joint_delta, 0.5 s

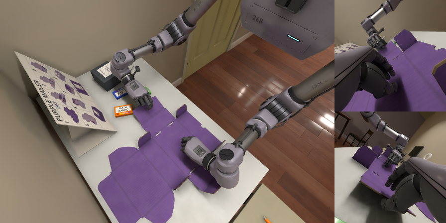R joints 8 28 84 93 -94 -89, 404 -256 47, 0 47 -88, 0 88 47, 27, tips 15 22 125, 22 65 125, 5 65 125, -11 40 66, -27 38 60. L joints 4 -10 93 52 -96 -85, 392 18 23, -2 -41 -91, 3 91 -41, 15, tips 15 -33 124, 22 -62 125, 5 -62 125, -11 -40 66, -27 -37 60. Torso joints 556. Base. Camera 663 133 746, -38 -37 -85, -75 67 4

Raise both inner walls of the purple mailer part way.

R488506557502506548493t500500500i500491500m500492500r500500500l500500500 L500504490503507492523t494523502i500500500m500500500r500500500l500500500 B500500500
